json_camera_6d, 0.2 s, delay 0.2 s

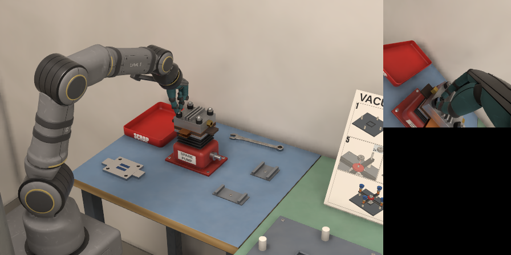R -34 -53 1728, 3 86 51, 51 -45 73, 2, tips 13 29 104, 14 50 105, 6 37 53. Camera 1847, -4 -85 -52
{"arm": {"position": [-0.034, -0.053, 1.728], "rotation": [-0.858, -0.239, 0.455, 0.513, -0.454, 0.728], "gripper": 0.002, "thumb": [0.013, 0.029, 0.104], "index": [0.014, 0.050, 0.105], "middle": [0.006, 0.037, 0.053]}}

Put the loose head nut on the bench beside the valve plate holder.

{"arm": {"position": [-0.035, -0.059, 1.724], "rotation": [-0.972, -0.087, 0.217, 0.230, -0.511, 0.828], "gripper": 0.000, "thumb": [0.014, 0.040, 0.101], "index": [0.015, 0.040, 0.102], "middle": [0.005, 0.037, 0.053]}}
